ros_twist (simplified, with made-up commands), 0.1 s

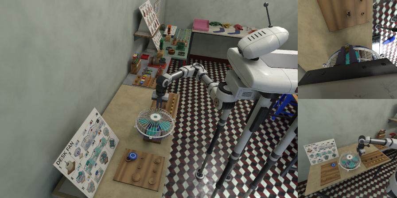R 637 -105 152, 1 -1 -100, -98 20 -1, 11. Base. Camera 732 970 1044, -1 -79 -61, -100 -2 5

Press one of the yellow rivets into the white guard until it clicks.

twist: {linear: {x: -0.001, y: -0.002, z: -0.013}, angular: {x: 0.00, y: 0.00, z: 0.00}}
gripper: {position: 0.000}
cmd_vel: {linear: {x: 0.000, y: 0.000}, angular: {z: 0.00}}
